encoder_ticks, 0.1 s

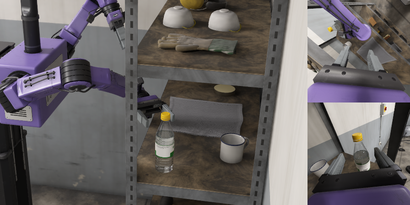R joints 120 16 52 103 -11 148 68, 580 -203 169, 61 -79 -12, -79 -61 0, 90. L joints 148 31 82 103 95 92 -109, 412 6 357, 44 -27 -86, -31 85 -43, 55. Torso joints 760. Camera 829 -1755 979, -15 89 -43, 98 18 2
3414,2233,2642,3216,1926,3733,2817,90,3733,2397,2981,3217,3133,3098,809,55,760

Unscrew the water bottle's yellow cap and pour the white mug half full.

3348,2266,2625,3197,1890,3689,2863,87,3726,2396,2988,3215,3123,3106,497,55,760
